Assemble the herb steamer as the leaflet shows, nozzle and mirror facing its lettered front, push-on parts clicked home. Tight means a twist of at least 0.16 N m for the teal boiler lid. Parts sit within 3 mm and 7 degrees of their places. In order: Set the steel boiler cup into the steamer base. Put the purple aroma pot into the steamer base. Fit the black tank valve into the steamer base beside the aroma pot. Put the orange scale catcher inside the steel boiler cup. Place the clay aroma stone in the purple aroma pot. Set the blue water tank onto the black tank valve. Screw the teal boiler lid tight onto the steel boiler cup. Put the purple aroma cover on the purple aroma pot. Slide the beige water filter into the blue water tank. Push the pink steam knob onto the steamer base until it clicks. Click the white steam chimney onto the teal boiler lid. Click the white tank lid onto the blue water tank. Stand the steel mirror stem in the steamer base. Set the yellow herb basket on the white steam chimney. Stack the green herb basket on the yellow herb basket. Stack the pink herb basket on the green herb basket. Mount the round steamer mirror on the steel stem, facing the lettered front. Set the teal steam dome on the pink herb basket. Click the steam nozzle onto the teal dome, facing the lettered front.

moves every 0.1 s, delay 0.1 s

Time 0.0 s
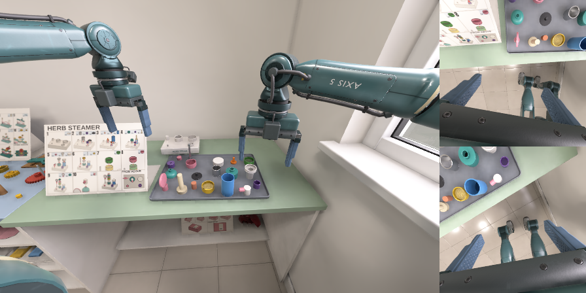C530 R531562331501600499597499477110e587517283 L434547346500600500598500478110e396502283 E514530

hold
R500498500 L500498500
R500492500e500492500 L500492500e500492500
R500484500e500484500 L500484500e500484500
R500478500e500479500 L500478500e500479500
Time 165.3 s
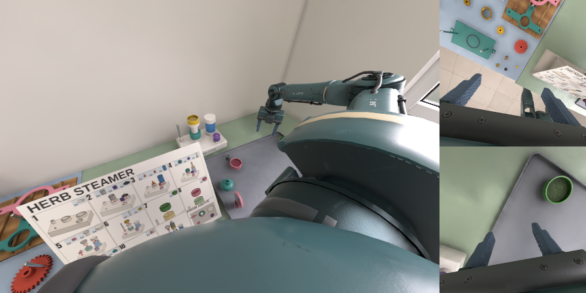C546 R562627392500600500593500463068e589543330 L363541239500600500572500569110e395496172 E457546

R550515500500504500500
R546513500500504499500
R536511500
R525508500501501500500
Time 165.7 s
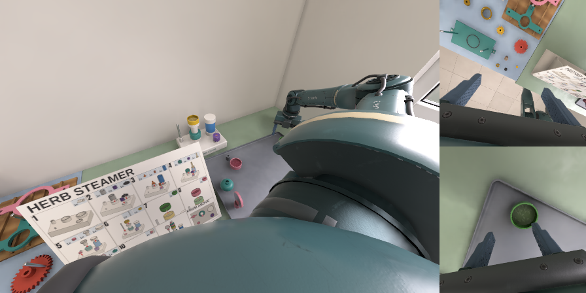C546 R584633393500600500591500457068e592543327 L363541239500600500572500569110e395495172 E457546

R512505499
R504501499
R500500500
hold
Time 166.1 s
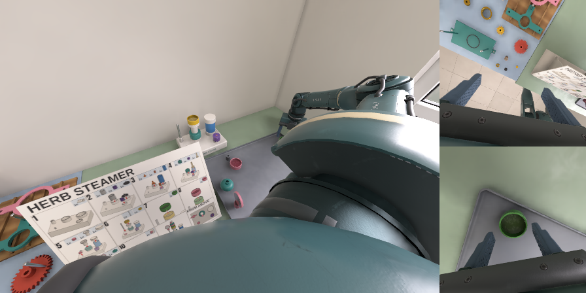C546 R588635392500600500590500457068e593543327 L363541239500600500572500569110e395495172 E457546

hold
hold
R499500500
hold
R499500500
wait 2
R502505500499500500500
R503511501
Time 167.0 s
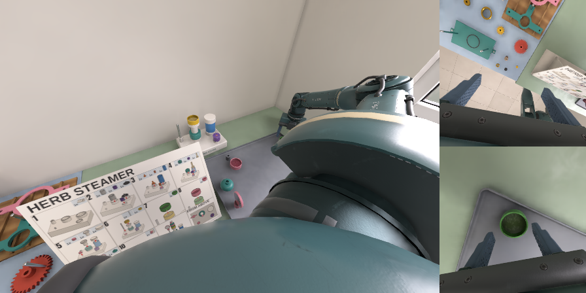C546 R587635392500600500590500457068e592544327 L363541239500600500572500569110e395495172 E457546

R503514501
R502514500
R501512500
R500509500
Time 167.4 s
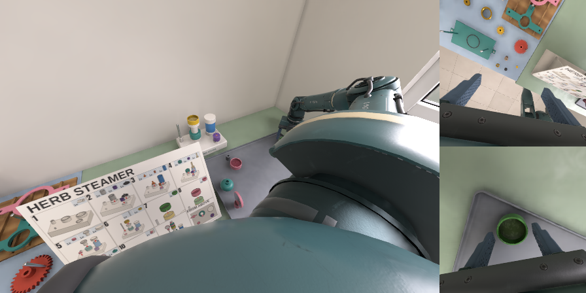C546 R588640392500600499590500457068e590545329 L363541239500600500572500569110e395495172 E457546

R500505500
hold
hold
R500500500500500500483
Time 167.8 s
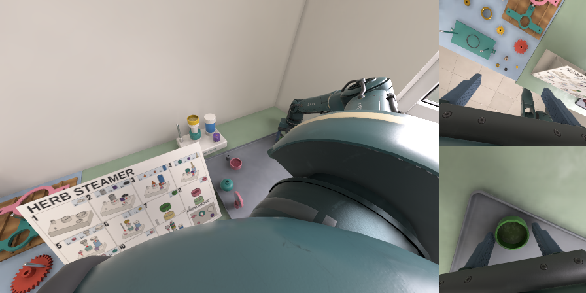C546 R588642393500600499590500457068e588546330 L363541239500600500572500569110e395495172 E457546

hold
hold
hold
hold
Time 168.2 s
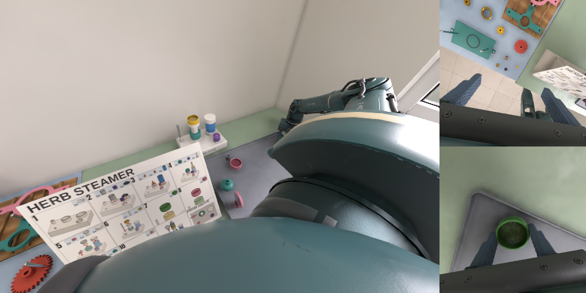C546 R588643393500600499590500457055e588546330 L363541239500600500572500569110e395495172 E457546

hold
R495495500
R488491501
R476487502
R466485503
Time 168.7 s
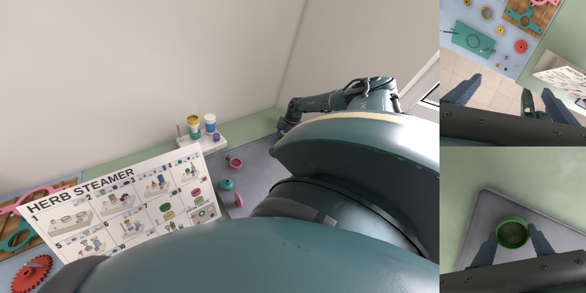C546 R585640393500600499590500457055e589545330 L363541239500600500572500569110e395495172 E457546

R459482503
R454479503
R452478502
R453478500
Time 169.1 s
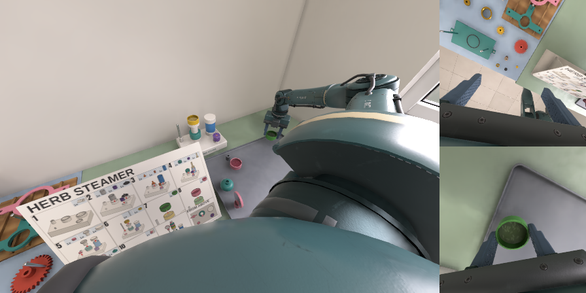C546 R563630394500600500590500457055e588544331 L363541239500600500572500569110e395495172 E457546

R453478499
R453478499
R452478499
R454478499
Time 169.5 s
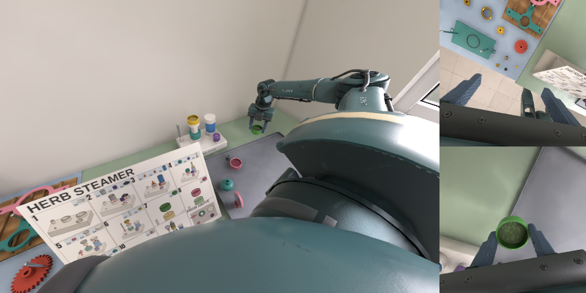C546 R545622394500600500590500457055e584544334 L363541239500600500572500569110e395495172 E457546

R453477499
R454478498e479494514
R453477498e476493513
R453477498e474494513
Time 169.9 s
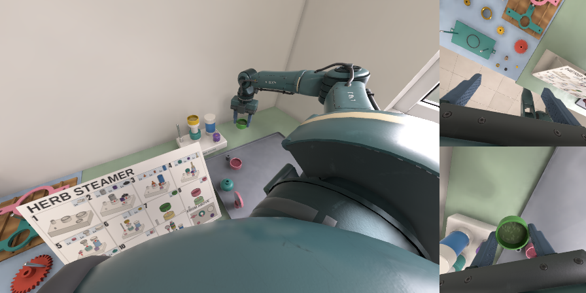C546 R525612393500600500590500457055e576542339 L363541239500600500572500569110e395495172 E457546

R453478498e471494512
R453479499e468492512
R453480499
R452481499
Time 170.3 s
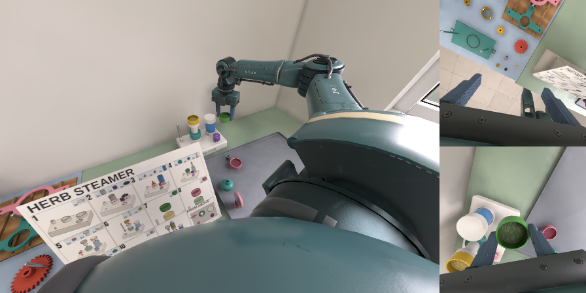C546 R501601393500600500590499457055e559539346 L363541239500600500572500569110e395495172 E457546

R450484500
R450487501
R452493501
R456498501
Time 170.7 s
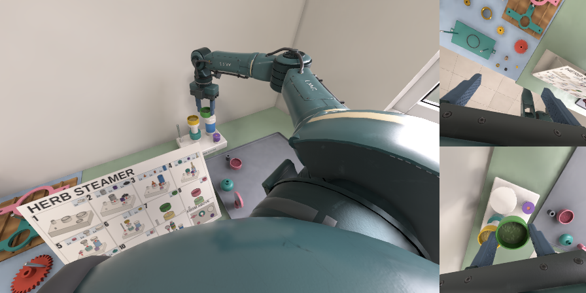C546 R482596393501600500590499457055e544537348 L363541239500600500572500569110e395496172 E457546

R465501501
R476502502
R488502501
R496501500
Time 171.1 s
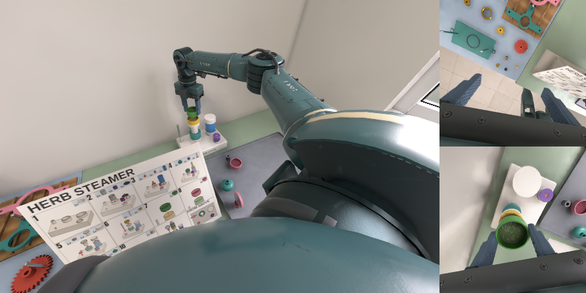C546 R468596393500600500590500457055e528537348 L363541239500600500572500569110e395496172 E457546

hold
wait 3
R501500501
hold
R501500500
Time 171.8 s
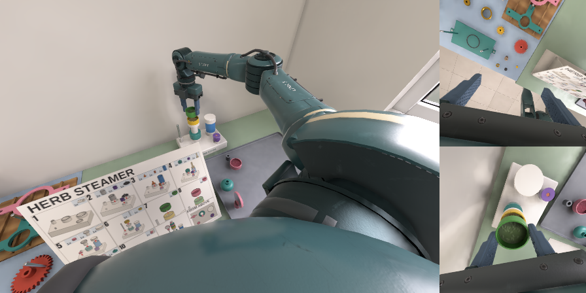C546 R468596393500600500590500457055e527538348 L363541239500600500572500569110e395496172 E457546

hold
hold
hold
R499505500
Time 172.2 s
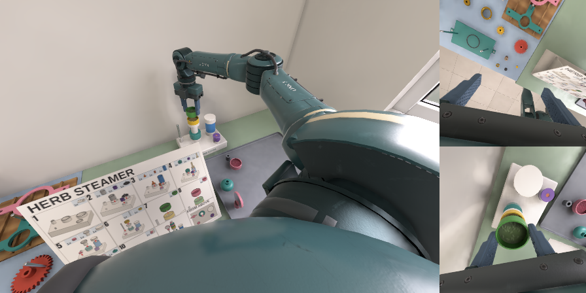C546 R468596393500600500590500457055e528538348 L363541239500600500572500569110e395496172 E457546

R499511500
R500513500
R500510500
R500508500
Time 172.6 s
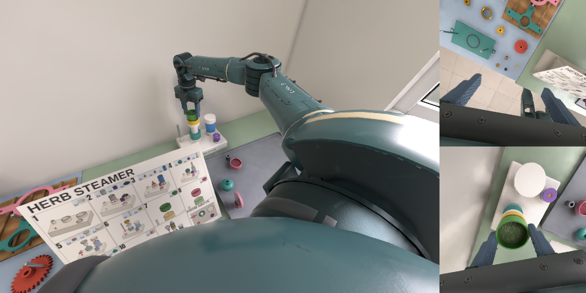C546 R468601393500600500590500457055e527539348 L363541239500600500572500569110e395496172 E457546

R500506500
R500504500
hold
hold
hold
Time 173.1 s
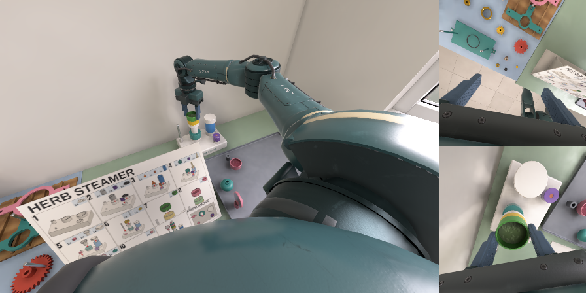C546 R468602394500600500590500457055e527540348 L363541239500600500572500569110e395496172 E457546

R500501500500500500510
R500498501500500500509
R500490501
R501481499
R508478493
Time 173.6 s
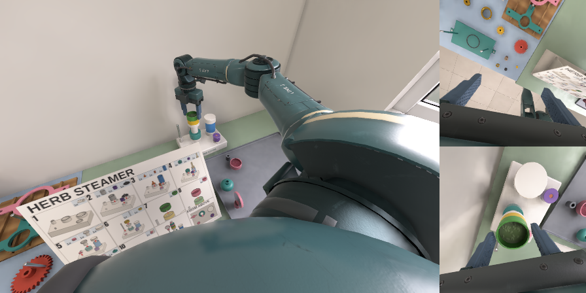C546 R468601394500600500590500457065e527540348 L363541239500600500572500569110e395496172 E457546

R517480487
R528488479
R536498472500499500504e552494498
R540511470
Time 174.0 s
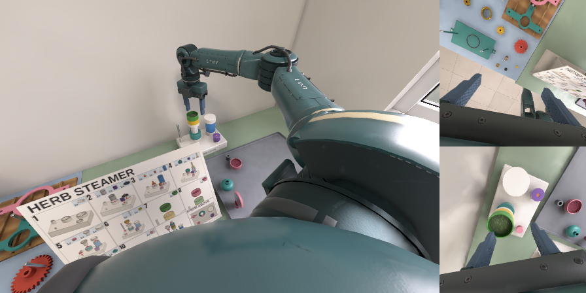C546 R477593386500600501590500457065e545535348 L363541239500600500572500569110e395496172 E457546

R539522470499498500500
R538531472
R535535475499499500500
R533538477500499500500
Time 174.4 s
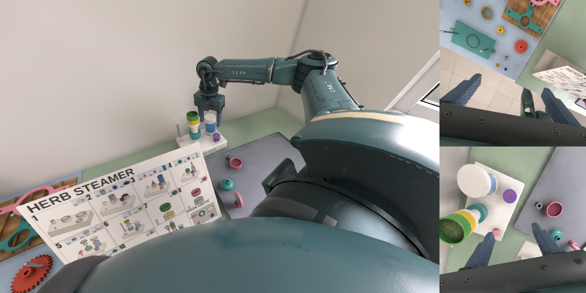C546 R492601375500600500591500459068e561538345 L363541239500600500572500569110e395495172 E457546

R531541478500498500500
R530542479
R530542479499499500500
R528538478500499500500
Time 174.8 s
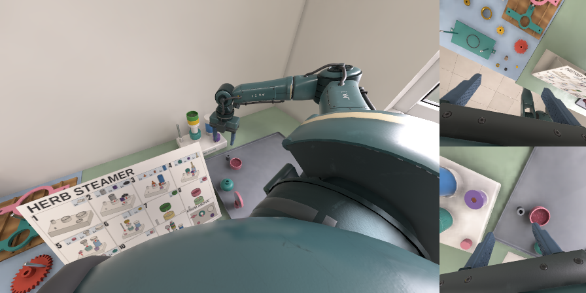C546 R507619365500600500592500461068e574543340 L363541239500600500572500569110e395495172 E457546

R527535478
R522526482500499500500
R516517486
R508509492
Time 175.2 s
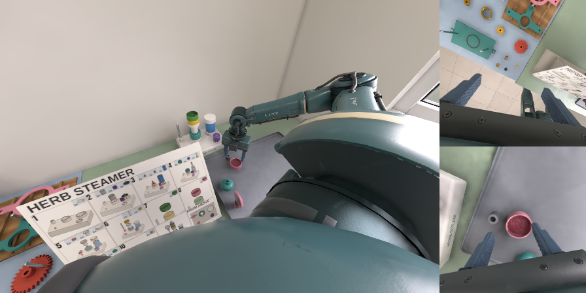C546 R519634355500600500593500463068e583545334 L363541239500600500572500569110e395495172 E457546

hold
R500500500
hold
R500501501
R499507501
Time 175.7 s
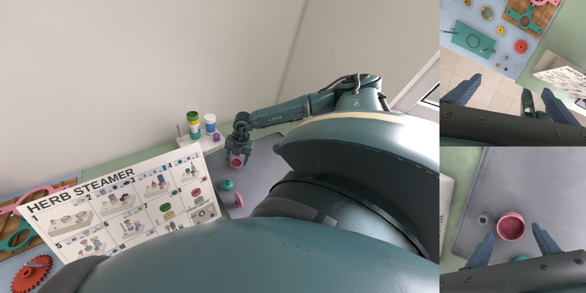C546 R520636354500600500593500463068e583545334 L363541239500600500572500569110e395495172 E457546

R498513501
R498515501
R499514500
R500508500
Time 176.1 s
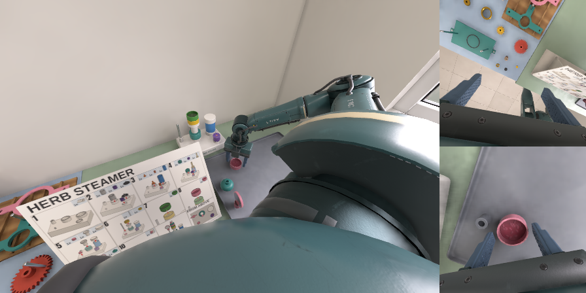C546 R520641354500600500593500463068e580547336 L363541239500600500572500569110e395495172 E457546

hold
hold
R500500500500500500483
hold
